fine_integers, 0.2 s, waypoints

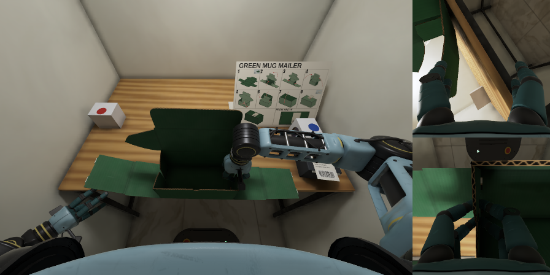R 337 -98 855, 0 0 -100, 0 100 0, 0, tips 19 -11 129, 19 1 128, -19 1 128, -19 -11 129. L 270 395 802, 76 -53 -38, -8 50 -86, 112, tips 19 66 131, 19 -66 131, -19 -65 131, -19 66 131. Base. Head 0 54. Camera 124 1 1386, 58 0 -81, 0 -100 0
33722,-9804,85517,75,31405,15,0,1898,-1104,12871,1857,86,12776,-1857,87,12831,-1857,-1106,12936,27023,39467,80188,-6277,20603,-11425,11170,1851,6568,13116,1857,-6645,13133,-1857,-6498,13114,-1857,6630,13097,0,0,0,-6,9477

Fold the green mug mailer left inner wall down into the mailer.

33699,-9800,85376,49,31403,8,0,1835,1591,11174,1857,-3355,9542,-1857,-3463,9478,-1857,2895,9753,26996,39499,80240,-6277,20583,-11437,11170,1853,6475,13105,1857,-6640,13138,-1857,-6747,13035,-1857,6623,13156,1,7,-1,18,9466
